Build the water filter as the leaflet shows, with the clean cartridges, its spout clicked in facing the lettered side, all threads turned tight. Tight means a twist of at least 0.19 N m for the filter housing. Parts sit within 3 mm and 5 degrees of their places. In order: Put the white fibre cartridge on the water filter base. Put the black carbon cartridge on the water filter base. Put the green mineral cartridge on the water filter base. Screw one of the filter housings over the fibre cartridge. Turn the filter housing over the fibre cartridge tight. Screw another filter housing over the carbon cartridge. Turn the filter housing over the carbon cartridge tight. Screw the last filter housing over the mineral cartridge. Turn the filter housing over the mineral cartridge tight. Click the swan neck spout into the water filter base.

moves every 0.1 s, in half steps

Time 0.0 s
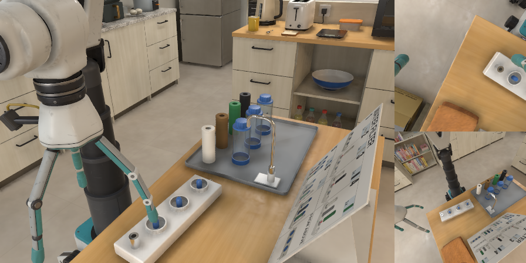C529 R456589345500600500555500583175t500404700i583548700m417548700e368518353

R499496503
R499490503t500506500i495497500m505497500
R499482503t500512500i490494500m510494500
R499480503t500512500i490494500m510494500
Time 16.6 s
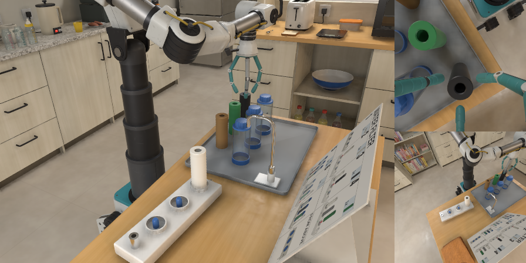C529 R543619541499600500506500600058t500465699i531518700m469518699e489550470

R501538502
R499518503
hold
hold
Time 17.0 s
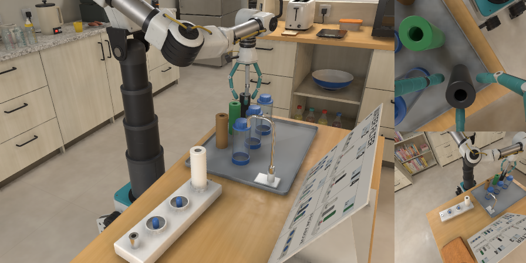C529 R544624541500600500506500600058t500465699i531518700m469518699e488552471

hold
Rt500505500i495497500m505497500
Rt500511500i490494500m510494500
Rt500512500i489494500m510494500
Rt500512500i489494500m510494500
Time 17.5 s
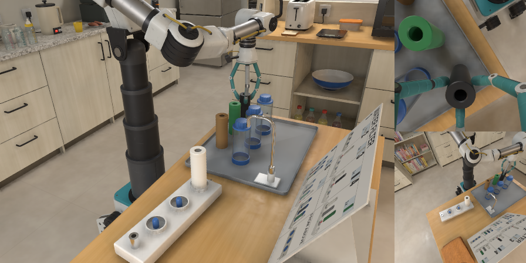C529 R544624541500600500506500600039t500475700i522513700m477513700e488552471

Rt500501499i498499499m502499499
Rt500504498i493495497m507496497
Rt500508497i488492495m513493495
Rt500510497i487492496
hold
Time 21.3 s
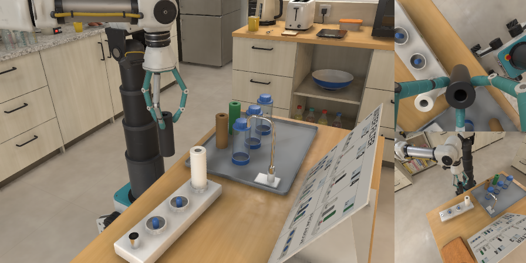C529 R476597438499600501513499599037t500475699i522513699m478513699e395512407

R534536360497502499500
R538536374
R532536403497502499500
R523532434
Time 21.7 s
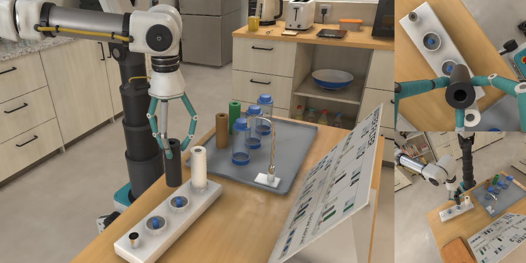C529 R482604415499600501514499599037t500475699i522513699m478512699e396514407

R514520468
R507508489
hold
hold
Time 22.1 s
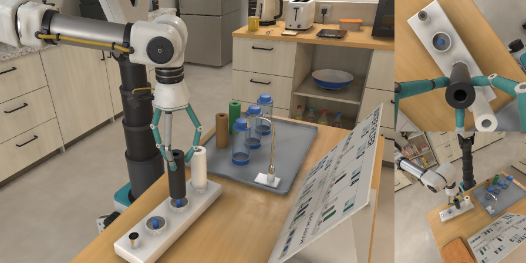C529 R484607410499600500515500599037t500475699i522513699m478512699e398515406

Rm512494497
hold
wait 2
R500494504
hold
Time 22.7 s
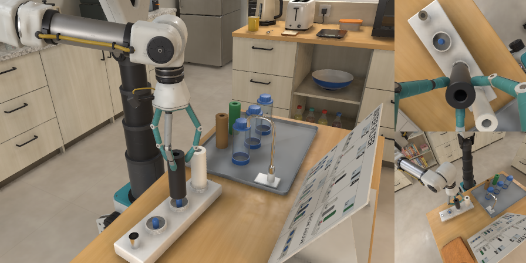C529 R484607410499600500515500599037t500475699i522513699m478513699e398515406

hold
hold
R500510504
R500524504
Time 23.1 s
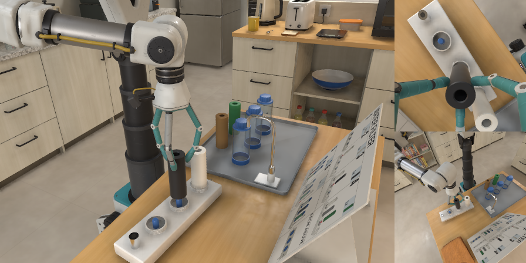C529 R485608410500600500515500599037t500475699i522513699m478513699e398515406

R500536504
R499538503
R498536504
R498530504
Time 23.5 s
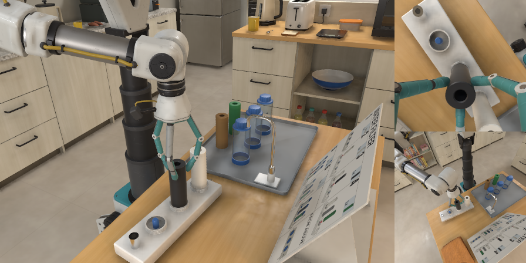C529 R485615410499600500515500599037t500475699i522513699m478513699e399518407

R498518504
hold
hold
R499502503t500507498i491495497m509494497
Rt500502499i497498499m503498499
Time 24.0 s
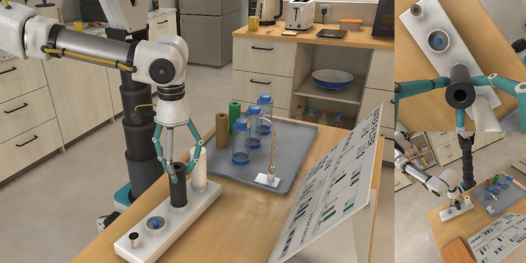C529 R485616410500600500515500599038t500475699i522513699m478513699e400519407

Rt500499500i501500500m499500500
Rt500499500i501501500m499501500
Rt500498500i501501500m498501500
Rt500498500i501501500m498502500
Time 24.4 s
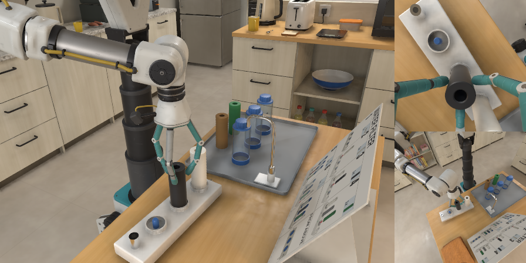C529 R485617410499600500515500599042t500472699i524514699m476514699e400519407

Rt500494500i504503500m495503500
Rt500493500i506504500m494504500
Rm495503500
hold
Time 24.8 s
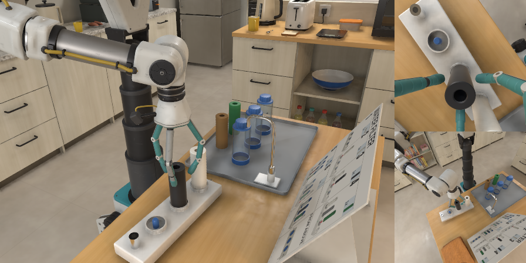C529 R485617410499600500515500599056t500465699i530517699m470518699e400519407

R499492503
R499472503e492486498
R500448504e491476496
R503432512t500499500
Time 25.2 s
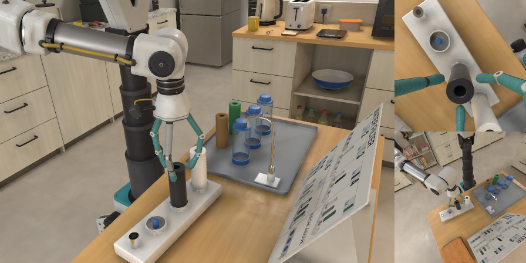C529 R485612410500600500515500599057t500465699i530518699m470518699e399517407

R509428527
R522436555
R534448582
R548464609
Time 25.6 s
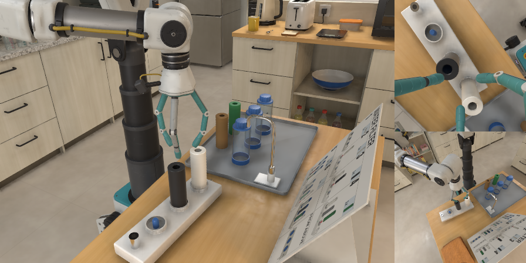C529 R489601420500600500515500599057t500464699i530518699m470518699e401515406

R555476628
R558486638e589524500
R559494640
R559500640
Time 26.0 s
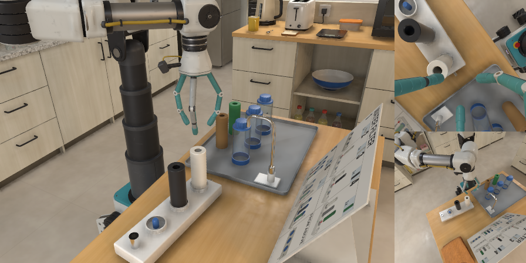C529 R499599444500600500515501599057t500464699i530518699m470518699e417519406

R557504641502500499500
R557506641
R556508639e616534537
R556510639
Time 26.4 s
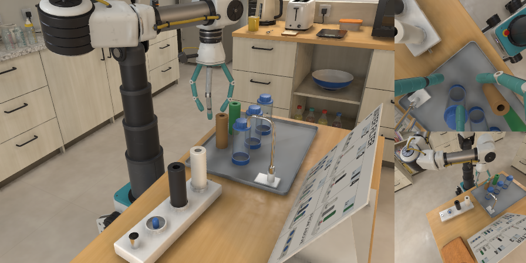C529 R509601468500600500515500599057t500464699i530518699m470518699e439526411

R558512638
R556514639
R556516639
R556518639
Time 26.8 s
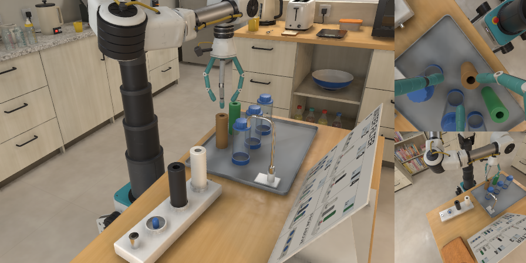C529 R520604492500600500515500599057t500464699i530518699m470518699e461533423

R557522636
R554526631
R548530618
R535534589
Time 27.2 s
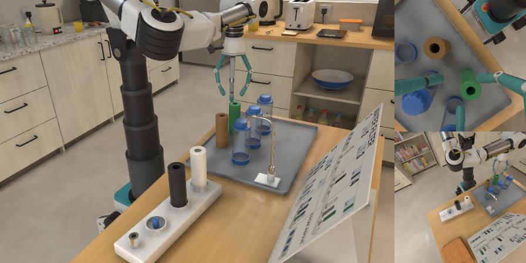C529 R529609514499600500515500599057t500464699i530518699m470518699e478538440

R524534558e530514545
R512524530
hold
hold
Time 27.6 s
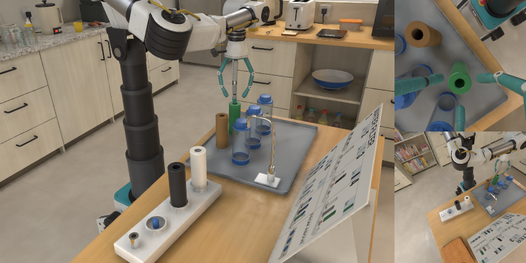C529 R531613520500600500515500599057t500464699i530518699m470518699e482540446

hold
hold
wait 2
R498500501
hold
